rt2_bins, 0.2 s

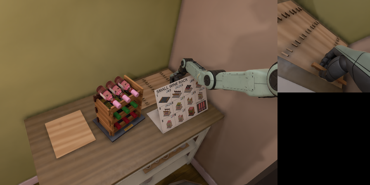R 743 -51 40, -32 -10 -94, 93 16 -33, 10, tips 19 40 149, 31 69 150, 9 70 150, -13 48 76. Base. Camera -182 585 1012, 68 -24 -70, -28 -96 6

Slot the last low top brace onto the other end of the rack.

0 128 128 132 128 128 128 255 128 128 128 128 128 128 128 128 128 128 129 127 128 128 128
